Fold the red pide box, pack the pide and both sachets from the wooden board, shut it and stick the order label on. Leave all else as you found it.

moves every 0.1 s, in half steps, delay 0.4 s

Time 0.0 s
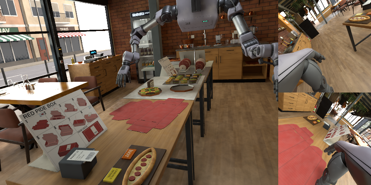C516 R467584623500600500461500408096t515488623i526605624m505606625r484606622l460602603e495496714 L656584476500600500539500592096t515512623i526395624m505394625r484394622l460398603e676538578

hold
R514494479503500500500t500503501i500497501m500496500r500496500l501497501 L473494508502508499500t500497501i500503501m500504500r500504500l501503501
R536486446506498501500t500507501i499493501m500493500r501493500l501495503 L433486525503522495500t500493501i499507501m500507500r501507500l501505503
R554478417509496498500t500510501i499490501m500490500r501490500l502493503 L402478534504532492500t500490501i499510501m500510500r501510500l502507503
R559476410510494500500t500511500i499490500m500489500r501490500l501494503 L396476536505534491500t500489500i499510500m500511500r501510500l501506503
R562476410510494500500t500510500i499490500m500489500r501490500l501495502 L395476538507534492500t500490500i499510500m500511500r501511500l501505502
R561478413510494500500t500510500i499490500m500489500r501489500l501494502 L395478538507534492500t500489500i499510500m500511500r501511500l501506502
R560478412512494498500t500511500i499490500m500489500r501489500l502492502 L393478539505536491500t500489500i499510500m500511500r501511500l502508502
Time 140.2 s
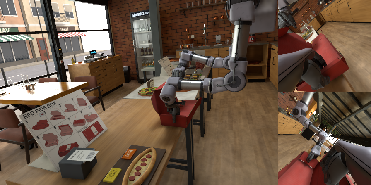C516 R560587581476586454461449424000t521544580i520547625m505543574r489540566l473537558e645558580 L541624525495600504460502408024t514472624i522434625m505433625r488457556l472460550e604560472

R496582490
R498548494502500500500
hold
hold
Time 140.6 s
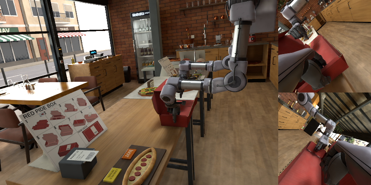C516 R559609578479589461458455421000t521544580i520547625m505543574r489540566l473537560e642557577 L541624525495600504460502408024t515472624i522433625m505433625r488457556l472460550e604561472

hold
hold
R500504500
R492526496500496500500
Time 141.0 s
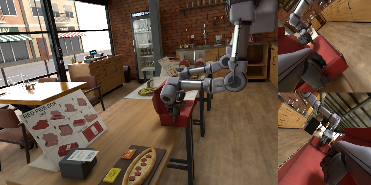C516 R558620577479590461457456421000t521544580i520547625m505543574r489540566l473537560e639556580 L541624525495600504460502408024t515472624i522433625m505433625r488457556l472460550e604561472

R486548495500494500500
R488554497500494500500
R500550500
R506540504
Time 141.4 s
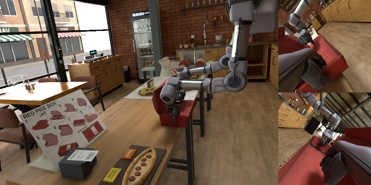C516 R558621577479590462457456421000t521544580i520547625m505543574r489540566l473537560e639556579 L541624525495600504460502408024t515472624i522433625m505433625r488457556l472460550e604561472

R510532506
R508526504
hold
R506524494
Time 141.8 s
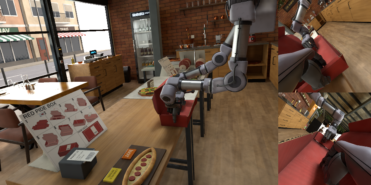C516 R557631576481590460460456420000t521544580i520547625m505543574r489540566l473537560e630551586 L541624525495600504460502408023t515472624i522433625m505433625r488457556l472460550e604561472

Ri499494498
Ri499493498
Ri499492497
Ri499491497 L498502494498498500500
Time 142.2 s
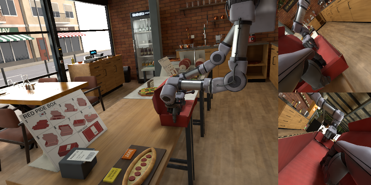C516 R557632577481589459461455420000t521544580i521552626m505543574r489540566l473537560e628550589 L541624525495600504460502408023t515472624i522434625m505433625r488457556l472460550e604560472

Ri499491497 L496504490498496502500
Ri499491497 L493504484496496502500
L491504480496496502500t503468487i499518494
Ri499488496 L491504480498498500500
L491504482502498500500t503472488i499521493m500520492
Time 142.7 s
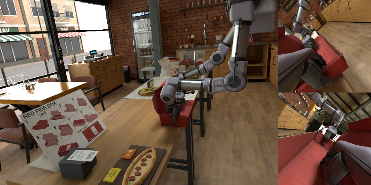C516 R557632577481589459461454420000t521544580i521551626m505543574r489540566l473537560e628550589 L541624524495600504461502408023t515472624i522433625m505433625r488457556l472460550e604560472

Ri499486495 L491502482508500498500
Ri499485494 L493500482514500495500
Ri499484494 L491500482516500493500t504474489i498523492m500522490
Ri499483493 L493498482518500493500
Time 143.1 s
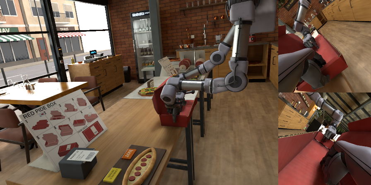C516 R557632578480589459461454420000t521544580i521553626m505543574r489540566l473537560e628550589 L541624524495600504463502407022t514468623i522431626m505431625r488457556l472460550e604560470

L493496482520500493500
Ri499482492 L493496484522500491500
Ri498481492 L493496484520500491500
L493494484520498491500
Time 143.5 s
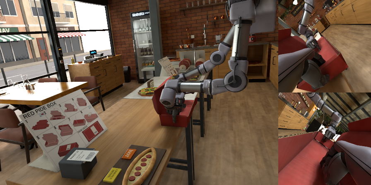C516 R557632577480589459461454420000t521544580i521553626m505543574r489540566l473537560e628550589 L541624523498599514463513408021t514467622i522430626m505430625r488457556l472460550e601559465

Ri498481491 L493496484520500493500
Ri498481491 L493496486518500493500t504477490r500500499
Ri498481491 L495496486516500493500
Ri498480490 L495496486514500493500
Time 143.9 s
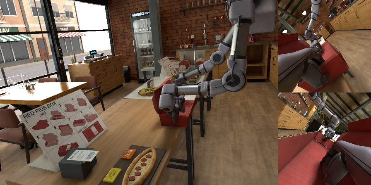C516 R557632577481589458461454420000t521544580i521552626m505543574r489540566l473537560e628550589 L540624523504596528464528411019t514466622i522432626m505432625r488457556l472460550e597557460

L495496486516500493500
L495494488516500493500
Ri498480490 L495494488
Ri498479490
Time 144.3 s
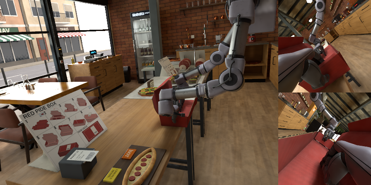C516 R557631577481589458461454420000t521544580i521551626m505543574r489540566l473537560e628550589 L540624523509591540466541415019t514466622i522432626m505432625r488457556l472460550e593556458

Ri498480490 L498496492494500502500
Ri498478489 L498496492488500507500
Ri498477489 L500498494478500509500
L500502496470500511500
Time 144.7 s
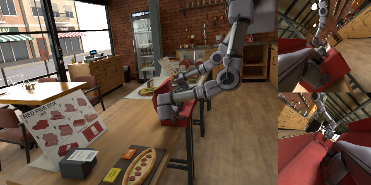C516 R557631577481589458461454420000t521544580i521551626m505543574r489540566l473537560e628550589 L540624522512587548468549419018t514466622i522433625m505433625r488457556l472460550e590555458

Ri498476488 L500504498469498513500
Ri498477488 L500508498467498513500
L500510496470500511500
L500514494476500509500t503476490i499518493m500517493
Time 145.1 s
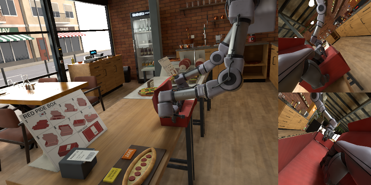C516 R557631577481589458461454420000t521544580i521550626m505543574r489540566l473537560e628550589 L540624522509591541466541416018t514466622i522433625m505433625r488457556l472460550e593556458

L500518492478500509500
Ri498479489 L500522490478498509500t504471487i499515496m500513496
L498526490478498509500
L498528490478500509500
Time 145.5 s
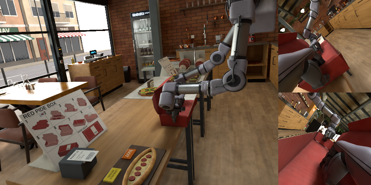C516 R557631576480589458461454420000t521544580i520548625m505543574r489540566l473537560e628550588 L540624523502598522464521409017t515467623i522435624m505435623r488457556l472460550e599558462

L500526490482500507500
L499526488
hold
hold
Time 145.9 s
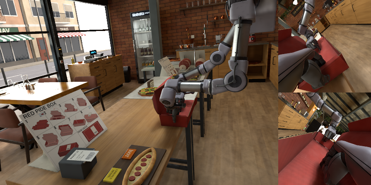C516 R557631576481589458461454420000t521544580i520548625m505543574r489540566l473537560e628550588 L540624523497599511463509407017t515467623i522435624m505435622r488457556l472460550e602560467

L499526488494500500500t501485494i499508498m500507498
Ri498480489 L497524488t500501500i500501500m500501500
Li500499500m500499500
L500520490496498502500
Ri498478488 Lt500501500i500502500m500502500
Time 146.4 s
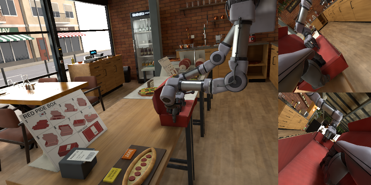C516 R557631576481589458461454420000t521544580i520548625m505543574r489540566l473537560e628550588 L540624524495600507463504407018t516467623i522435624m505435622r488457556l472460550e603560469

Lt500501500m500501500
L500514490496500498500t500505500i500499500m500497500r500501501
Ri498477488 Lt500513501i501493501m500491502r500500504l500501504
Lt500515501i501487500m500484502r500502506
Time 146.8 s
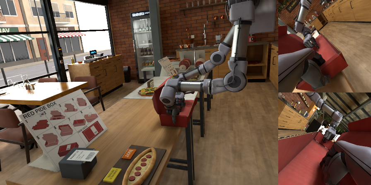C516 R557631577481589458461454420000t521544580i521549625m505543574r489540566l473537560e628550588 L540625524495600507463504407023t516469623i523431624m505431623r488456555l472460550e603560469

Ri498477487 Lt500512501i501486500m500484502r501503511l500501504
Li501489500m500494501l500501504
L502518494i501493500m500501500r501502514l500501504
L504520496i500497500m500505500r500501513l500501504
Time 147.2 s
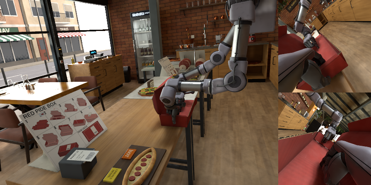C516 R557631576481589458461454420000t521544580i521549625m505543574r489540566l473537560e628550588 L540625523494600506463504407032t516474623i523427625m505427623r488457555l472460551e603560470

Ri498478487 Li500503500r500500514
L504522498498500494500i499507500m500504500r500498513l500501501
Li499507500r500498514
Li500505500m500503500
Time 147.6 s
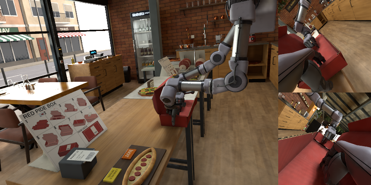C516 R556631576481589458461454420000t521544580i520546624m505543574r489540566l473537560e628550588 L539625523493600506463503407058t515486624i524412625m505414625r489460559l473461557e603560469

Lr500498513
Li500503500
Li500503500r500497512
Ri498478488 Lt500499500i500501500r500498506
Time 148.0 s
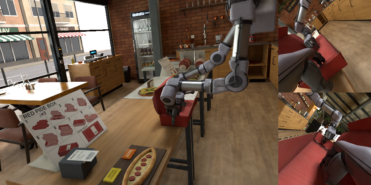C516 R556631576481589458461454421000t521544580i520546624m505543574r489540566l473537560e628550588 L539624523492599507463504407054t515487624i524417625m505418625r489461564l473462559e604560468

Lt500495500i500500501m500501500r500499502
Ri498479489 Lr500499501
Ri498480489 Lm500500499
Lt500496500i500499500m500499500
